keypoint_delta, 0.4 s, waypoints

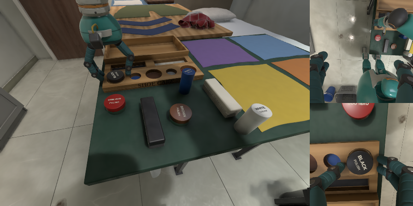R -125 204 308, -1 100 0, -98 -1 -22, 63, tips 0 -42 146, 12 38 146, -12 39 147. L -238 -213 168, 0 100 0, 98 0 21, 126, tips 0 75 145, 12 -74 147, -12 -74 147. Base. Head -12 48. Camera 1042, 0 74 67, 100 0 0

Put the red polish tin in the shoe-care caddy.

R501489499505500501496500499t500500500i500501500m500502500 L500500500
